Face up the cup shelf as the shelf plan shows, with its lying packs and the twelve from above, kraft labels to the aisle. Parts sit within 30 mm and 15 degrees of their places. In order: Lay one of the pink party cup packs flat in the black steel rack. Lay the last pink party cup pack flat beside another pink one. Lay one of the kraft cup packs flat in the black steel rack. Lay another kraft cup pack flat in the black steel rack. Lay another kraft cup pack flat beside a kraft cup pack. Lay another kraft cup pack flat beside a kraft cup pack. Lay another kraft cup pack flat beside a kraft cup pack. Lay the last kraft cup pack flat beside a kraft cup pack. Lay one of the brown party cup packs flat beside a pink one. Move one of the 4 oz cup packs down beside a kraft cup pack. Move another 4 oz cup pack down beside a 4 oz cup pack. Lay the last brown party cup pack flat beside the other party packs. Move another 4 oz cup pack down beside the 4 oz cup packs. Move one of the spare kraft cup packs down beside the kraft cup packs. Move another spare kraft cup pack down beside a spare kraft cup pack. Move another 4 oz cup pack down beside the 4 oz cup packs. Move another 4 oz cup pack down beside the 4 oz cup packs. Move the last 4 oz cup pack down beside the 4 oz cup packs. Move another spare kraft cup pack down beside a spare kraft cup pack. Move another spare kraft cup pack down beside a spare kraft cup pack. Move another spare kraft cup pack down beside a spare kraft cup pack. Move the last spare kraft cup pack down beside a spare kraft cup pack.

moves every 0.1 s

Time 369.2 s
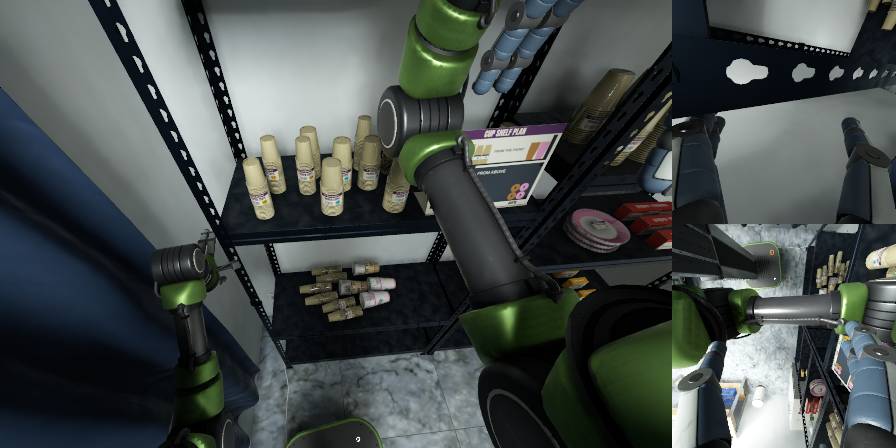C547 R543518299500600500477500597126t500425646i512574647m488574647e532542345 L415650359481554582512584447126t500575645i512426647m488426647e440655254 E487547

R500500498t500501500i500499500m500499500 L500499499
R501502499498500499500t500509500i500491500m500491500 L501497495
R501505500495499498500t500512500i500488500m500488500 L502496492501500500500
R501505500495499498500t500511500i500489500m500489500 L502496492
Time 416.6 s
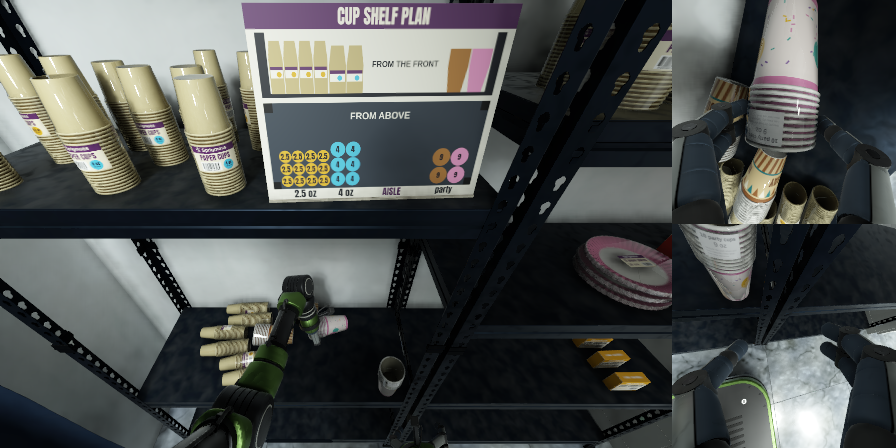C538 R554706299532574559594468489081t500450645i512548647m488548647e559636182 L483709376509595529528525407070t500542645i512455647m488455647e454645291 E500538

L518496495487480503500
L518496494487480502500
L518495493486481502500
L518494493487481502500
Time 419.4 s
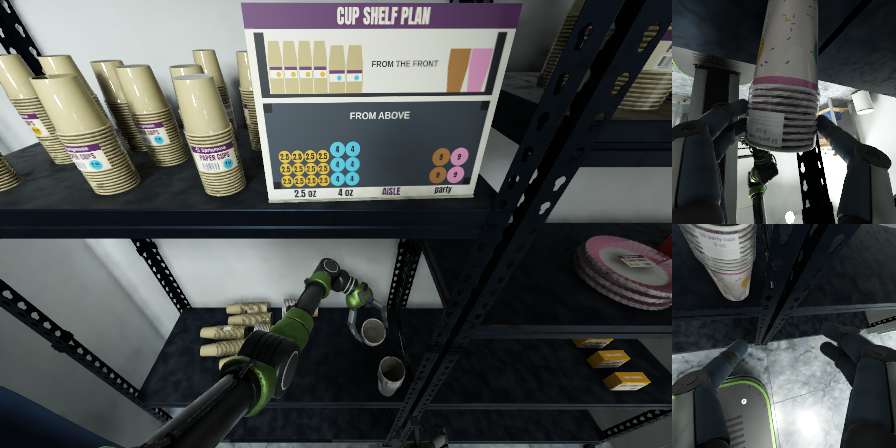C538 R554706299532574559594468489081t500450645i512548647m488548647e559636181 L530687360537569438592484536070t500542645i512455647m488455647e466627310 E500538

L524486502484482498500
L524485502484482497500
L524486503484482497500
L523486504485483497500
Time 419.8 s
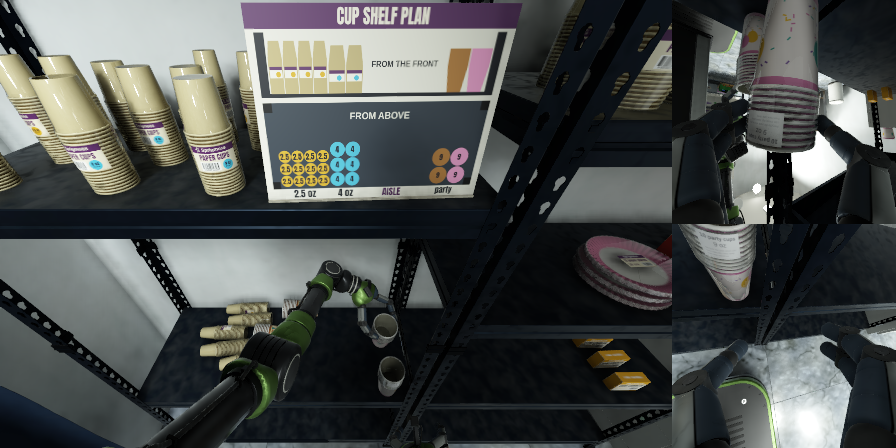C538 R554706299532574559594468489081t500450645i512548647m488548647e559636181 L539682361554554435580491560070t500542645i512455647m488455647e467627309 E500538

L523487504485484497500
L520489503487486497500
L516492502490489498500
L509495501494493499500
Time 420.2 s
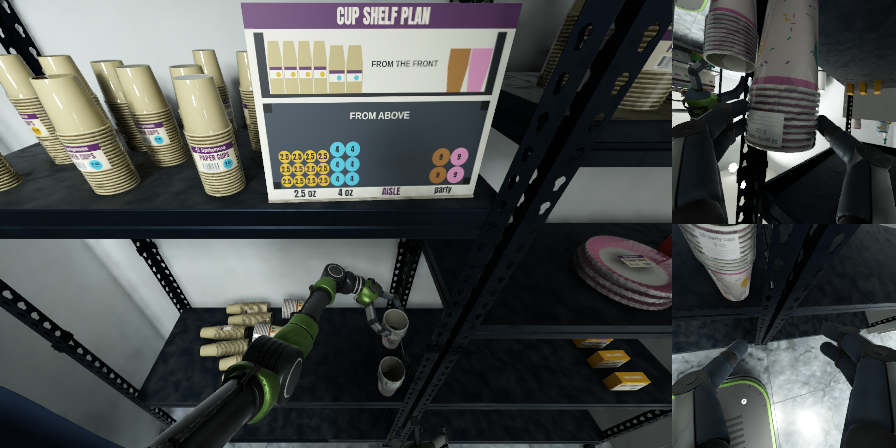C538 R554706299532574559594468489081t500450645i512548647m488548647e559636181 L546678362565543437570499572070t500542645i512455647m488455647e468629308 E500538

hold
L501498500
hold
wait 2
R500502499 L499501499
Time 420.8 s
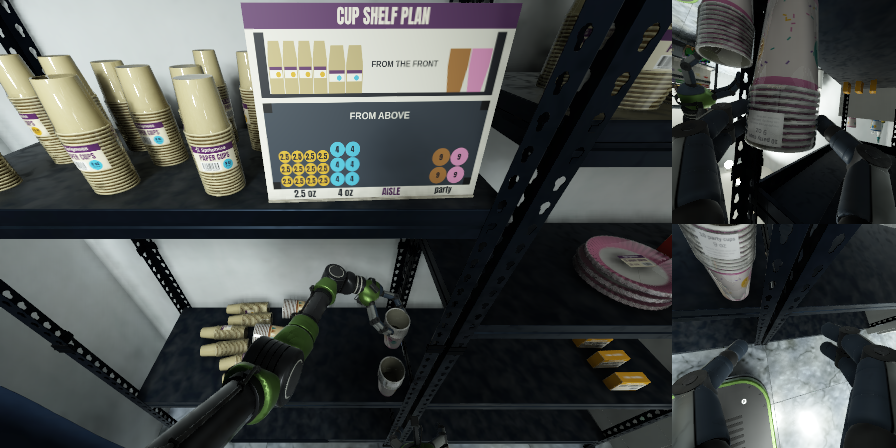C538 R554706299532574559594468489081t500450645i512548647m488548647e559636181 L547678363566542438568500573070t500542645i512455647m488455647e468629307 E500538

R500508499e500509500 L499507499e500509500
R499516499e500518500 L499516499e500518500
R499525500e500526501 L499525499e500525500
R499531500e500528501 L499531500e501524503
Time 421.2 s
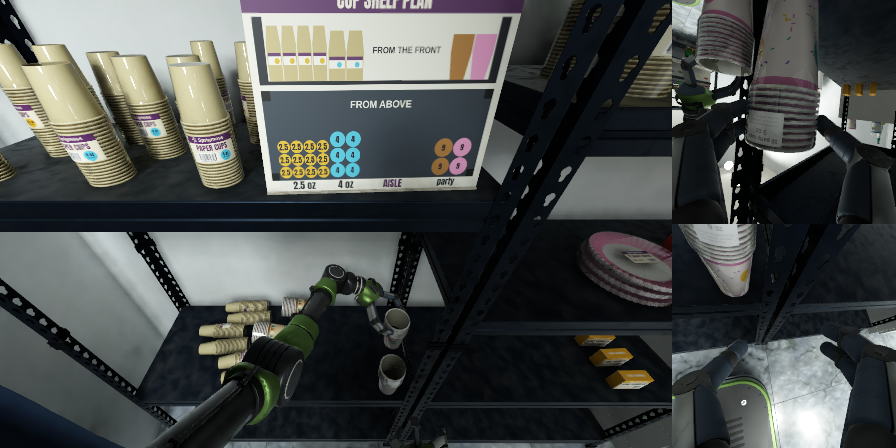C538 R555712298532574559594468490081t500450645i512548647m488548647e561643181 L548684362567542439568500574070t500542645i512455647m488455647e470636306 E500538

R500531499e500528501 L500530500e501524503
R500529499e500528501 L500529500e501525502
R500527499e500528500 L500528499e500527500
R499525499e500528500 L499525499e499529499
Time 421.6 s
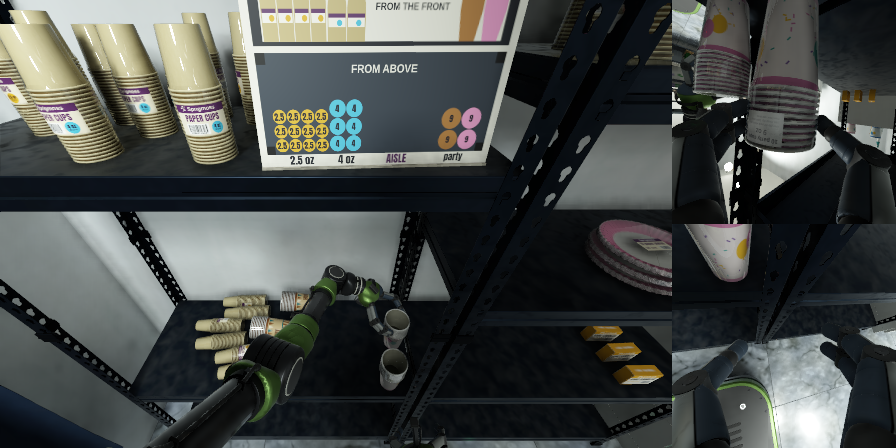C538 R556717298531574559594468490081t500450645i512548647m488548647e563646181 L548689361567542439567500574070t500542645i512455647m488455647e471638305 E500538

R499518500e500524499 L499518499e499529497
hold
hold
R500500499
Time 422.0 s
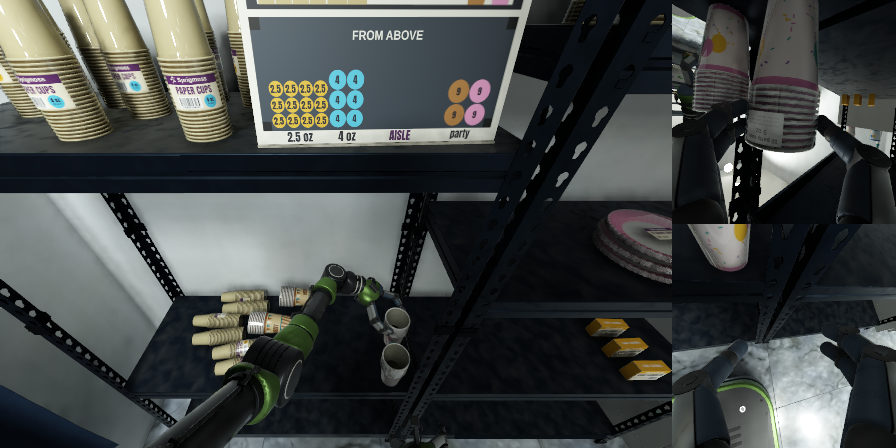C538 R556707301532574559594468490081t500450645i512548647m488548647e562637184 L549678365567542439568500574070t500542645i512455647m488455647e470630309 E500538

hold
hold
L496503497
L492507494
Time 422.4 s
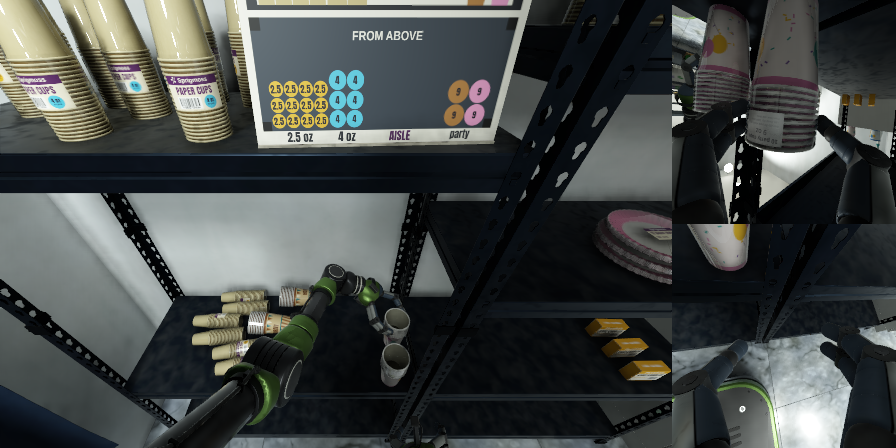C538 R556707301532574559594468490081t500450645i512548647m488548647e562637184 L548679365567542439568500574070t500542645i512455647m488455647e470630309 E500538

L489510492
L488510492
L490509493
L492508495
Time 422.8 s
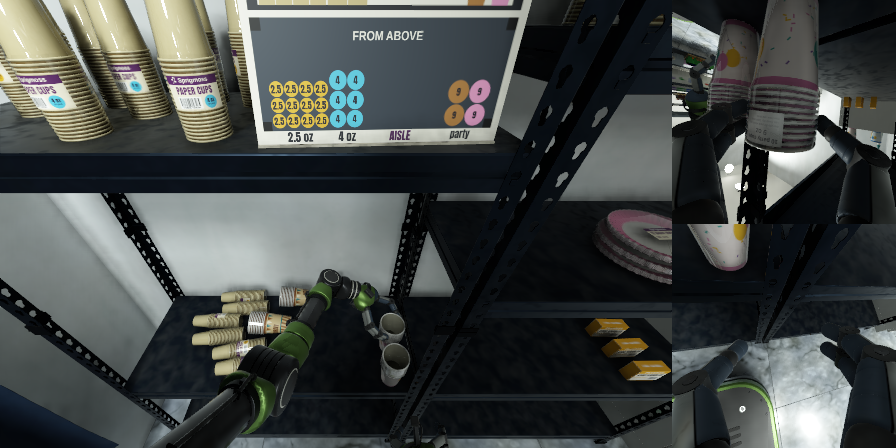C538 R556707301532574559594468490081t500450645i512548647m488548647e562637184 L545683362567542439568500574070t500542645i512455647m488455647e468633306 E500538

L495507496
L497506498t500488498i500510499m500510499
L499504499t500496500i500504500m500503500
Lt500501500i500499500m500499500
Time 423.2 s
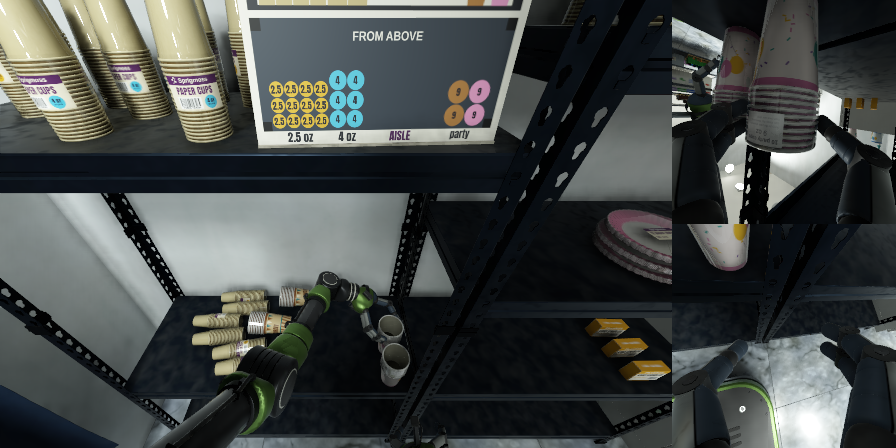C538 R556707302532574559594468490081t500450645i512548647m488548647e562637184 L544684362567542439568500574070t500542645i512455647m488455647e468634306 E500538

Lt500502500i500498500m500498500
Lt500503500i500497500m500497500
Lt500503500i500496500m500496500
Lt500503500
Lt500504500i500499500m500499500
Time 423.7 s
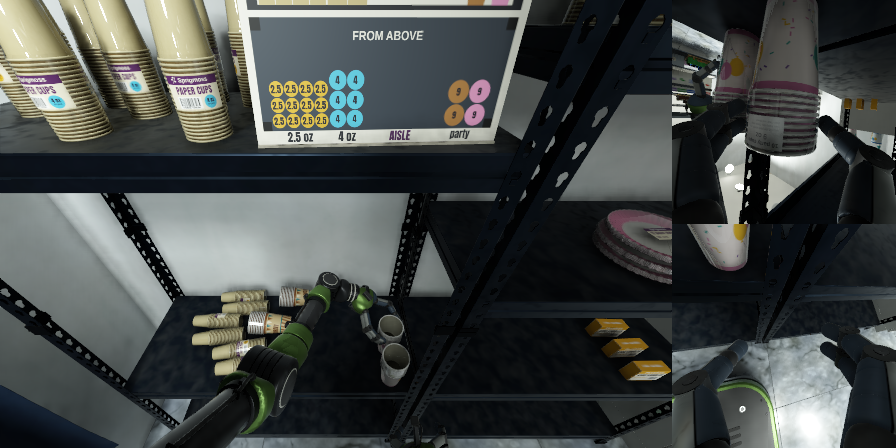C538 R556707301532574559594468490081t500450645i512548647m488548647e562637184 L544685362567542439568500574081t500548645i512450647m488450647e468634306 E500538

Li500501500m500501500
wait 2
L494496504
L488492509
L483489514
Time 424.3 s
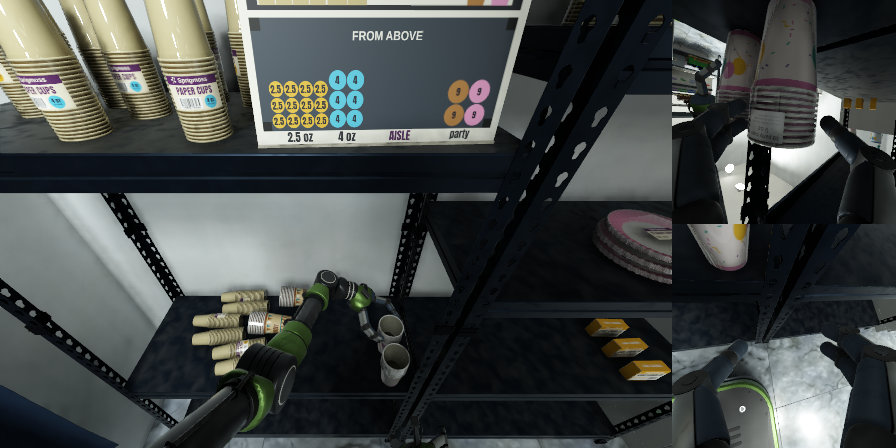C538 R556707302532574559594468490081t500450645i512548647m488548647e562637184 L542684364567542439568500574081t500549645i512451647m488451647e467633307 E500538

L480488517t500495500i500504500m500504500
L476486520500500501500t500488500i500512500m500512500
L469485522500499501500t500488500i500512500m500512500
L457489521501498503500t500488500i500512500m500512500
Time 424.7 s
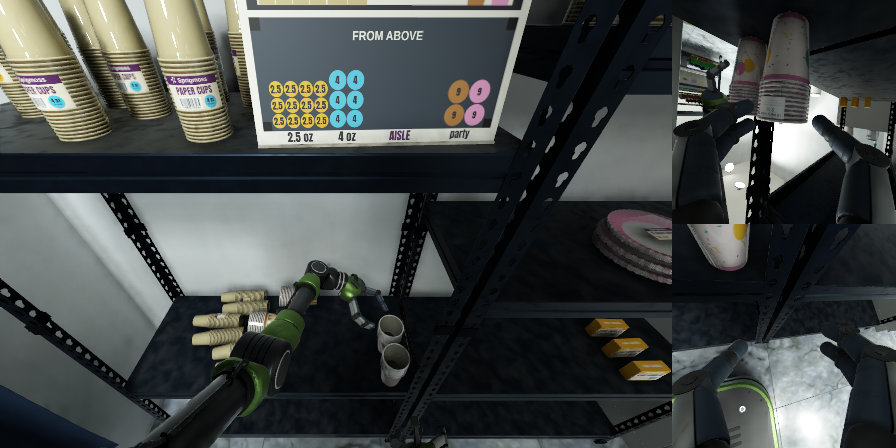C538 R556707301532574559594468490081t500450645i512548647m488548647e562637184 L533679371567542439567501574061t500539645i512461647m488461647e464629312 E500538

L446496518501497506500t500497500i500502500m500502500
L438502514502496509500t500492499i500506499m500506499
L435505511502495510500t500499500i500501500m500501500
L434506509502495512500t500493499i500506499m500506499
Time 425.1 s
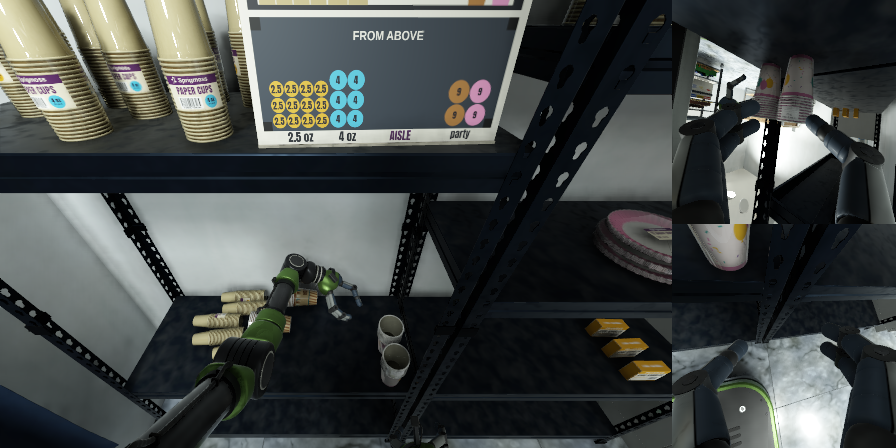C538 R556707301532574559594468490081t500450645i512548647m488548647e562637184 L513680376565550443563505578050t500533645i512466646m488466646e456632311 E500538

L434506507502495513500t500501500i500502500m500502500
L434505507502495513500t500495500i500504500m500504500
L434505507502495514500t500502501i500500501m500500501
L434504507502494514500
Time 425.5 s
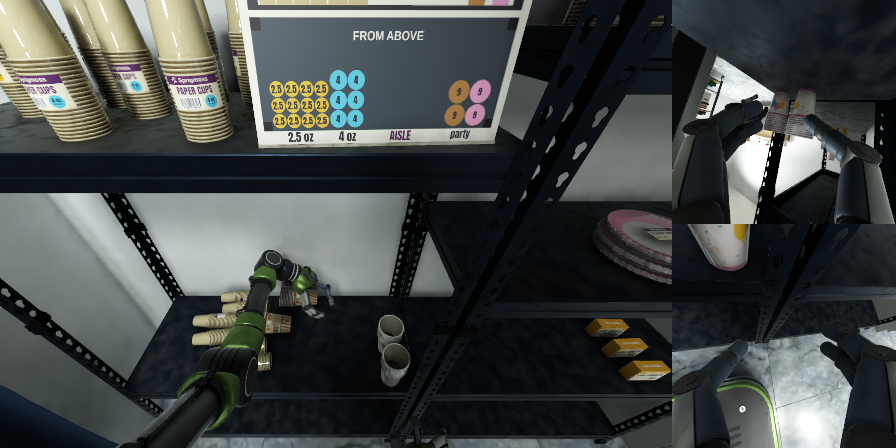C538 R556707301532574559594468490081t500450645i512548647m488548647e562637184 L490682379560561449556513582046t500531645i512468647m488469647e448635308 E500538

L434504507501494515500
L434504506501494515500
L434503506502495515500
L434502506502495515500
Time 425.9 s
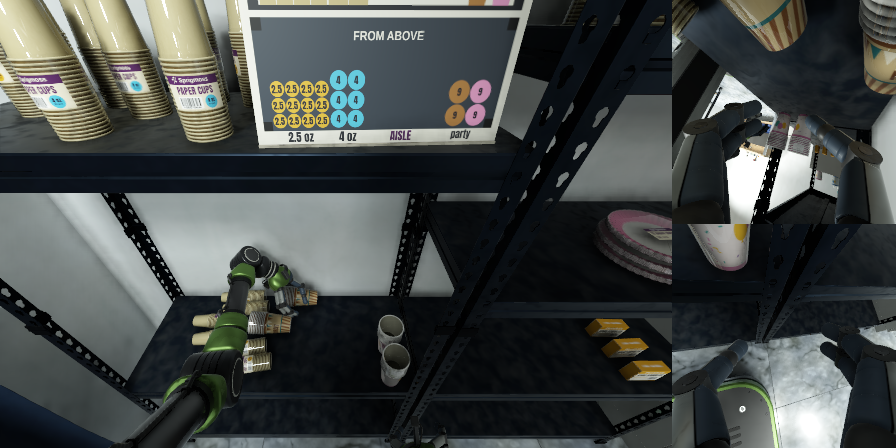C538 R557707301532574559594468490081t500450645i512548647m488548647e562637184 L471684381554570453549519585048t500533646i512468647m488468647e441636307 E500538

L433502506502495515500
R500500499 L433501505502494516500
L434501505502494516500
L434502504502494516500
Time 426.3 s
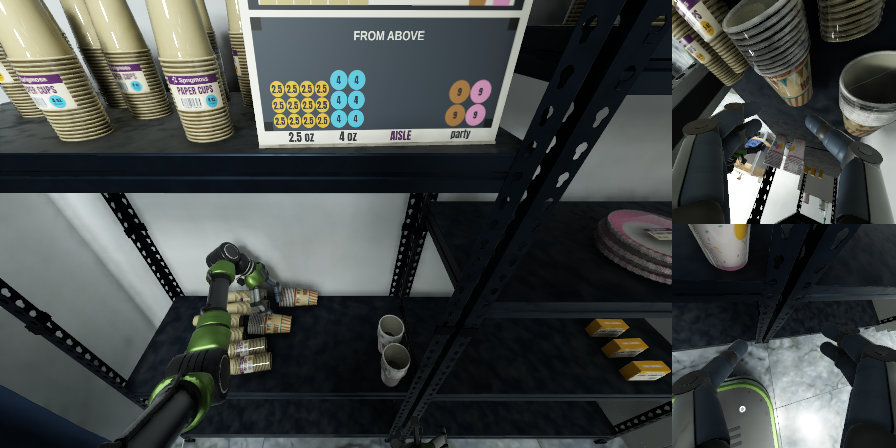C538 R557707301532574559594468490081t500450645i512548647m488548647e562637184 L445685384542581459537526589048t500533646i512468647m488468647e434635307 E500538

L434502503502494516500
L434503503502494516500
L434503503502494516500
L434504503502493517500
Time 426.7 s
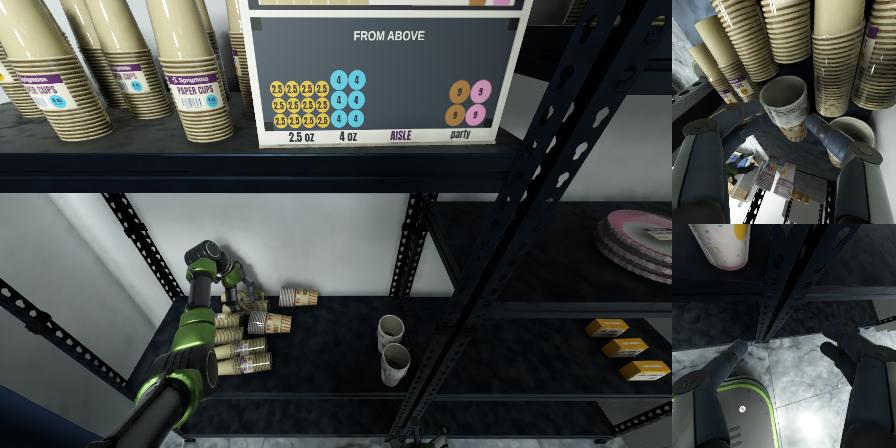C538 R557707301532574559594468490081t500450645i512548647m488548647e562637184 L422687385529588463526530592048t500533646i512468647m488468647e428633307 E500538

L435505502502493517500
L435507502502493517500
L435508503502494517500
L437510502502494517500
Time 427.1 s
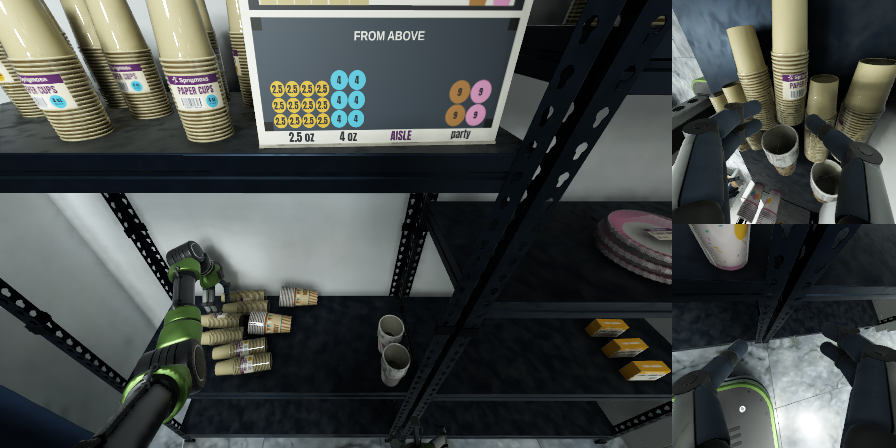C538 R557707301532574559594468490081t500450645i512548647m488548647e563637184 L400690387515593467512531594048t500533646i512468647m488468647e422631308 E500538

L441511502502494516500
L450510502502495514500
L460509501501496512500
L475505501501498508500
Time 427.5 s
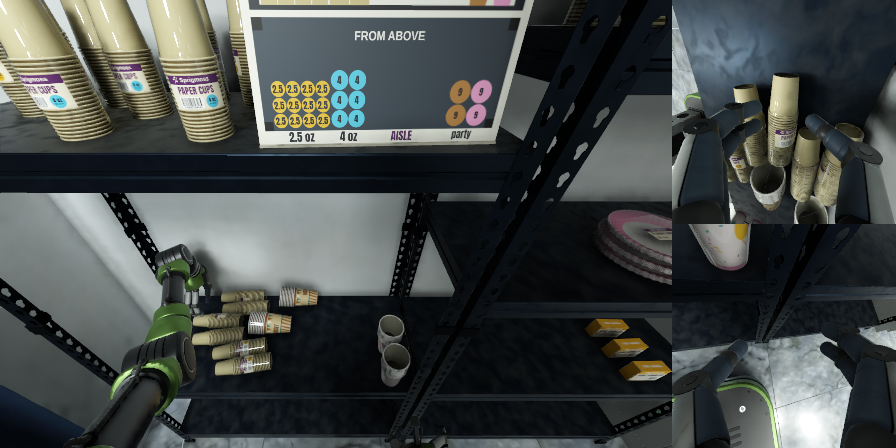C538 R557707301532574559594468490081t500450645i512548647m488548647e563637184 L383693387502595469502531595048t500533646i512468647m488468647e418627310 E500538

L487503500
hold
hold
L500499499500499501500
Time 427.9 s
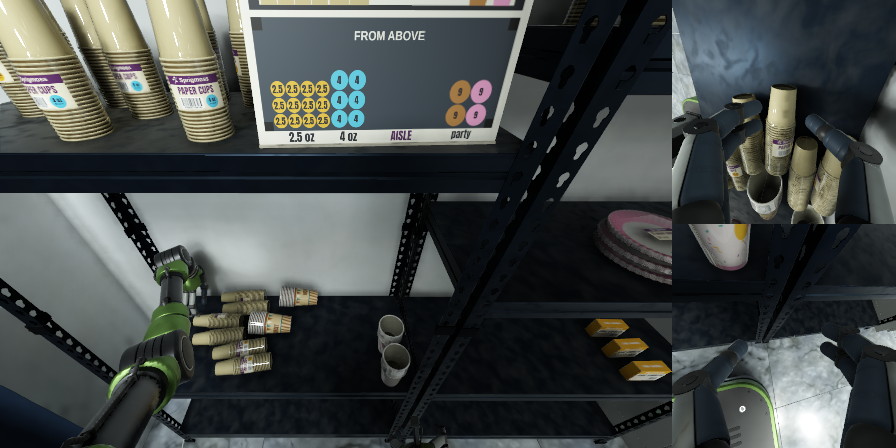C538 R557707301532574559594468490081t500450645i512548647m488548647e563637184 L381694388500595469501531595048t500533646i512468647m488468647e417626310 E500538

hold
hold
hold
L501507496t500502500i500499500m500498500
L500515494
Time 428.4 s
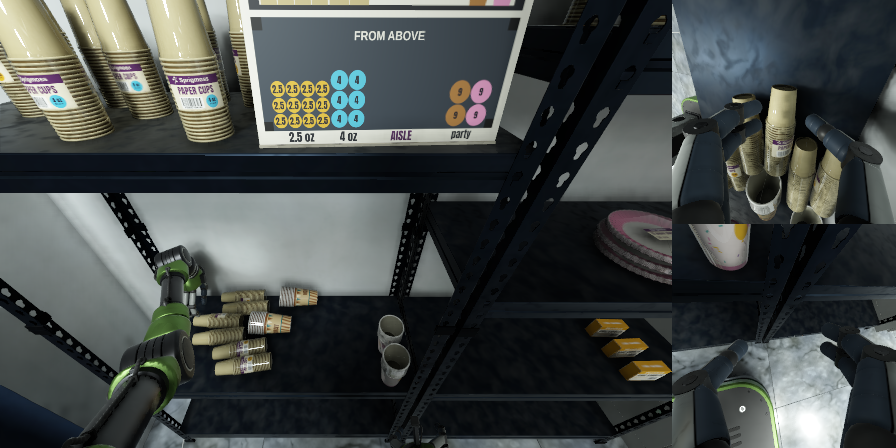C538 R557707301532574559594468490081t500450645i512548647m488548647e563637184 L381694387500595469500531595048t500533646i512468647m488468647e417626310 E500538

L500521491500501500500
L500522491
L501521492
L501518493
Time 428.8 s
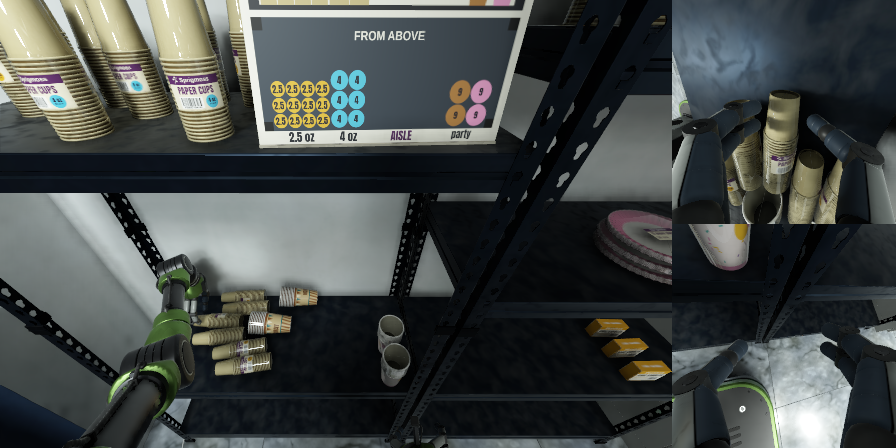C538 R557707301532574559594468490081t500450645i512548647m488548647e563637184 L381702385500595469500531595051t500535646i512467647m488466647e417628308 E500538

L500514495501500500500
L500511495
hold
hold
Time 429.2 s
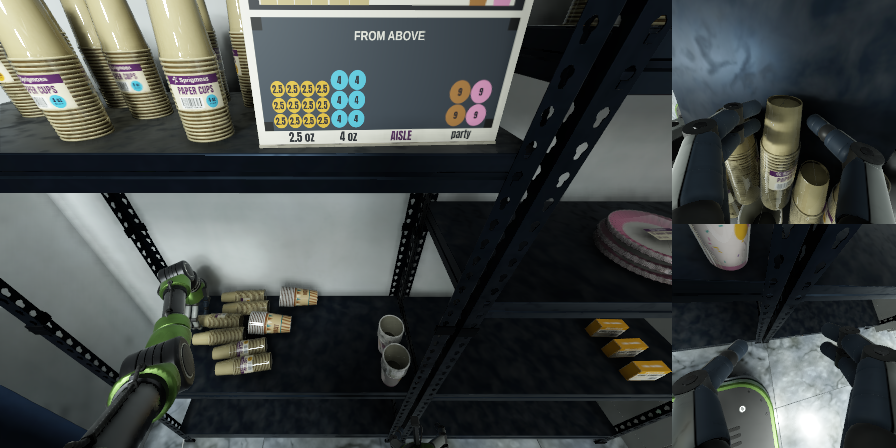C538 R557707301532574559594468490081t500450645i512548647m488548647e563637184 L381706383500595469500531595051t500535646i512467647m488466647e417629307 E500538

L501500499
Lt500496500i500505500m500505500
Lt500495500
Lt500495500i500506500m500505500
Lt500495500i500506500m500506500
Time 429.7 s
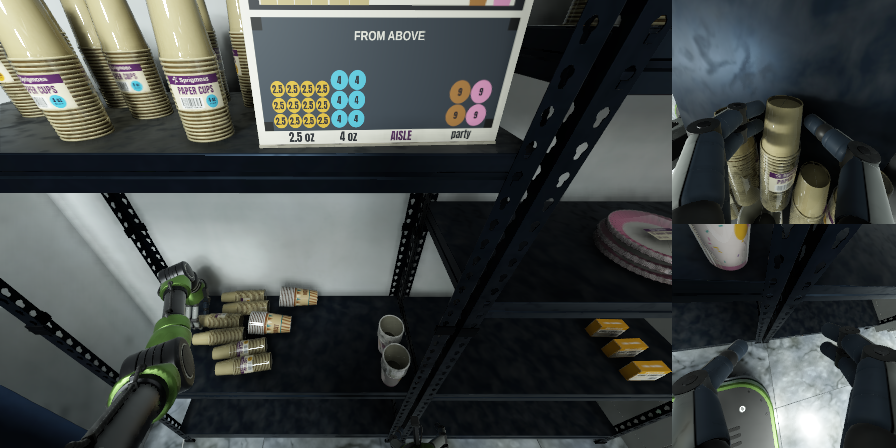C538 R557707301532574559594468490081t500450645i512548647m488548647e563637184 L381707383500595470500530595043t500531646i512471647m488470647e417629307 E500538

Lt500495500i500506500m500506500
Lt500494500i500506500m500506500
Lt500498499i500501499m500502499
Lt500493498i500505498m500506498
Lt500487496i500509497m500510497
Lt500483495i500512497m500513497
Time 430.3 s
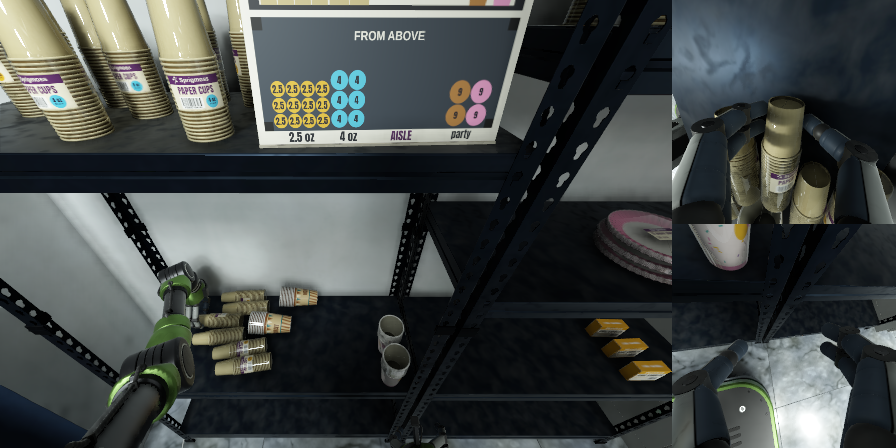C538 R557707301532574559594468490081t500450645i512548647m488548647e563637184 L381707383500595470500531595037t500528646i512475647m488473647e417629307 E500538

Lt500484495i500512497
Lm500513496
hold
hold
L500493499
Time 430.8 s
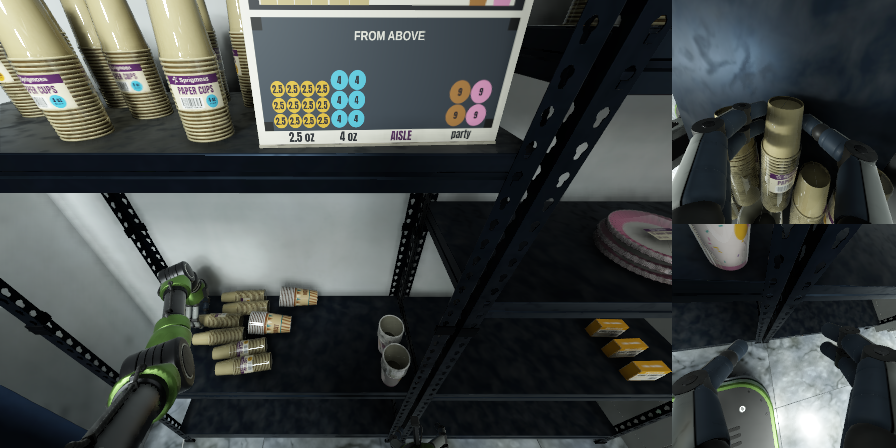C538 R557707301532574559594468490081t500450645i512548647m488548647e563637184 L381707383500595470500530595035t500526645i512476646m488474647e417629307 E500538

L500486499
L500480499
L501477500
L501476500
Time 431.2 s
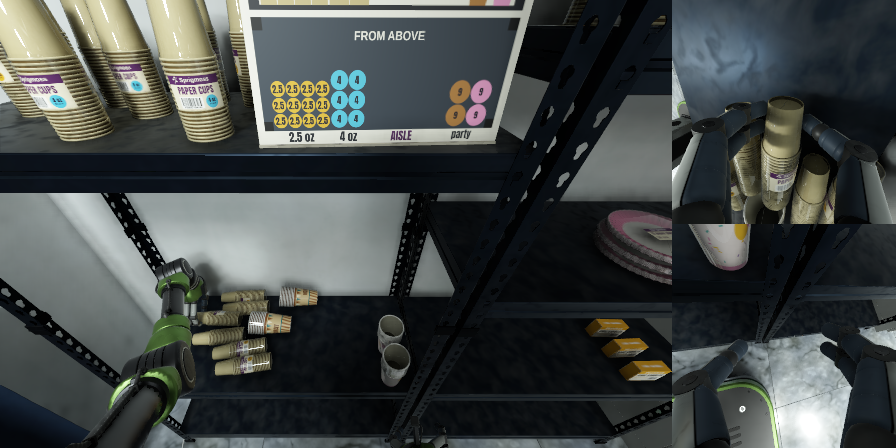C538 R557707301532574559594468490081t500450645i512548647m488548647e563637184 L381702383500595470500530595035t500526645i512476646m488474647e418630306 E500538

L501477500
L500483499
L500489499
hold
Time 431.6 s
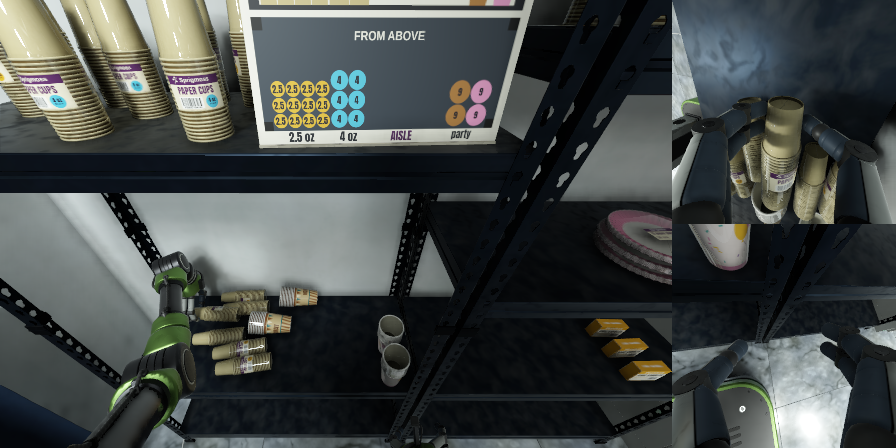C538 R557707301532574559594468490081t500450645i512548647m488548647e563637184 L381696383499595470500530595035t500526645i512476646m488474647e418631306 E500538

hold
hold
L503491502503504501500
L506483504507508503500
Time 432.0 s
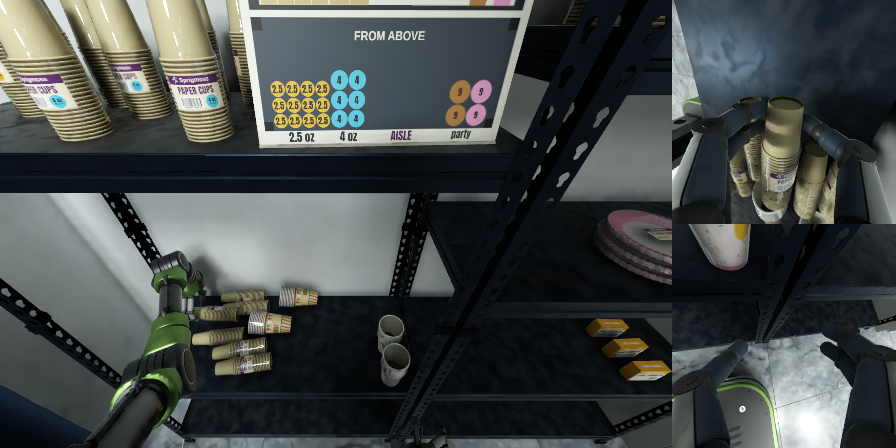C538 R557707301532574559594468490081t500450645i512548647m488548647e563637184 L381695383499595470501530595035t500526645i512476646m488474647e418631305 E500538

L509476506510512505500
L510473505513515507500
L512472503514516507500
L513473500514517508500
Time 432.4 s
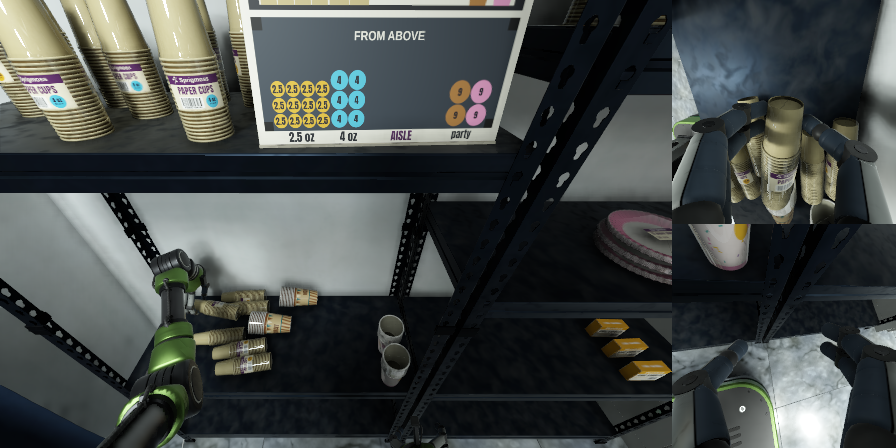C538 R557707301532574559594468490081t500450645i512548647m488548647e563637184 L383687386489598485515517597035t500526645i512476646m488474647e423638299 E500538

L514474499514517508500
L515475497514517508500
L516477496515517507500
L517478495515518507500
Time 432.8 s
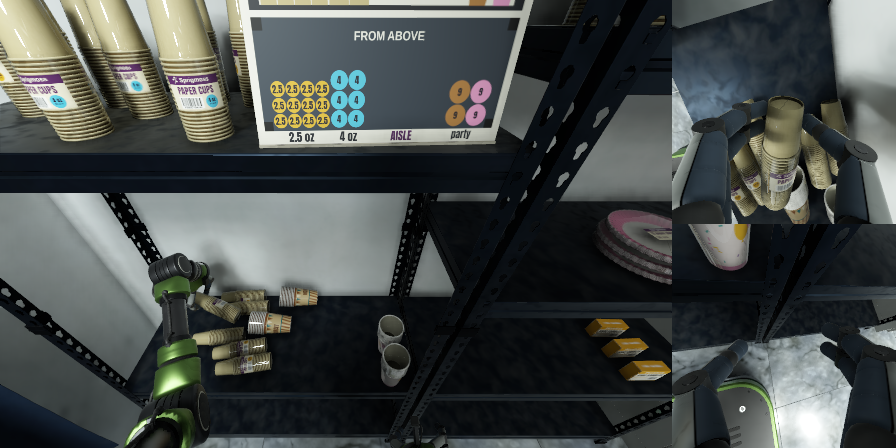C538 R557707301532574559594468490081t500450645i512548647m488548647e563637184 L388679386478598505533503594035t500526645i512476646m488474647e427645290 E500538

L518478494515518507500
L520479493514518507500
L522480493514517507500
L523481493514517507500
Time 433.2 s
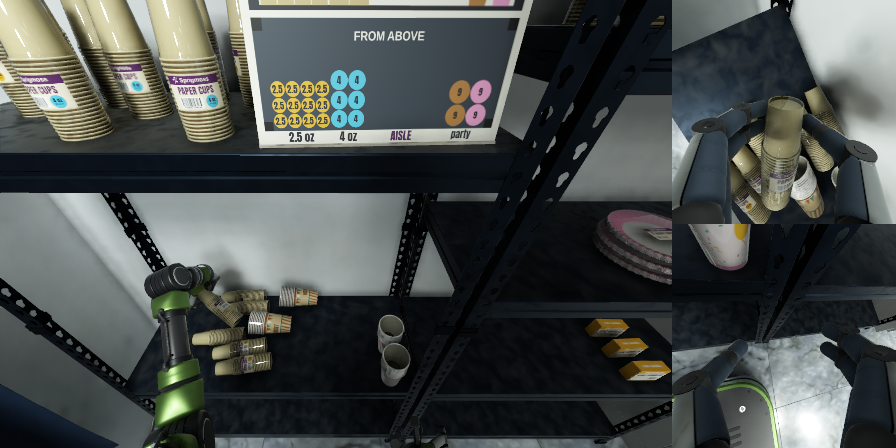C538 R557707301532574559594468490081t500450645i512548647m488548647e563637184 L394672385473593526552491585035t500526645i512476646m488474647e432651281 E500538

L525482493515518507500
L526483494515518506500
L528485494515518506500
L529486494515518505500
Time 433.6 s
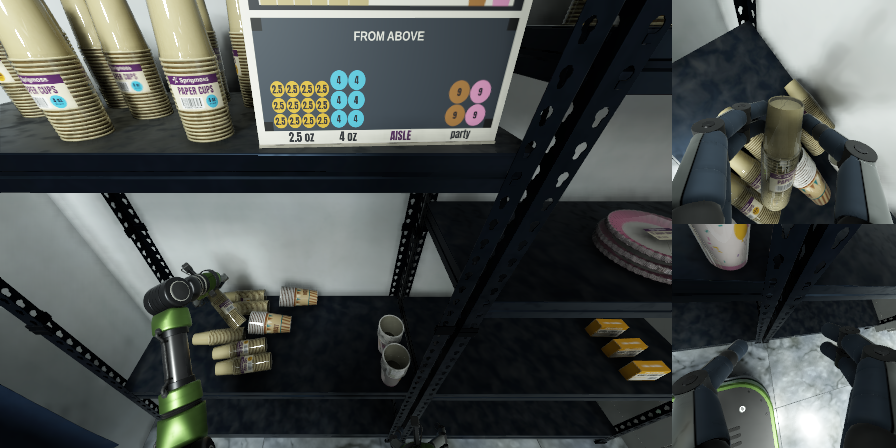C538 R557707302532574559594468490081t500450645i512548647m488548647e562637184 L403666383474584547570483570035t500526645i512476646m488474647e436655271 E500538

L531488495515518505500
L532489495515518505500
L534490496514518505500
L534490496514519505500
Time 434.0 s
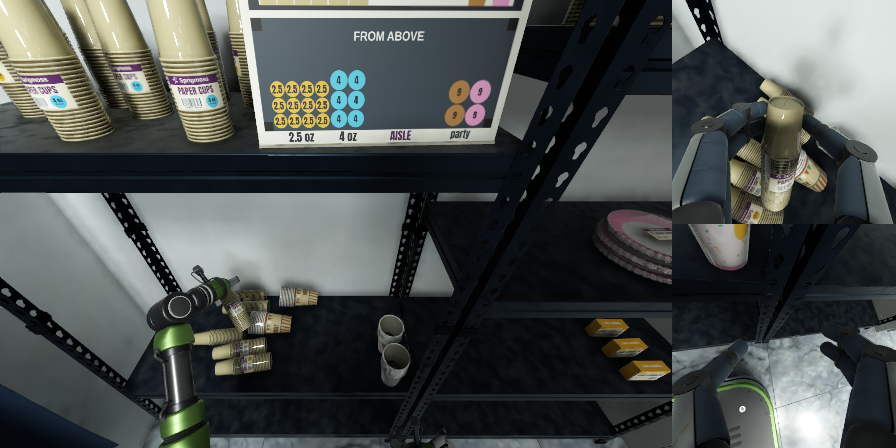C538 R557707302532574559594468490081t500450645i512548647m488548647e562637184 L414662382481573566584477550035t500526645i512476646m488474647e440657263 E500538

L535490496514519505500
L536492496515519504500
L536492496515519503500
L537493496514519503500
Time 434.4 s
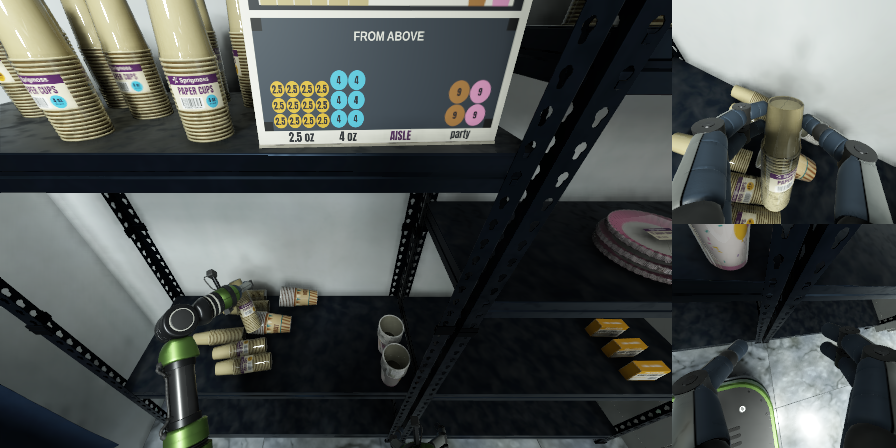C538 R557707302532574559594468490081t500450645i512548647m488548647e562637184 L426659382493560580593476526035t500526645i512476646m488474647e442659257 E500538

L537494496514520503500
L538495497514520503500
L538496496514520503500
L538498496514519502500
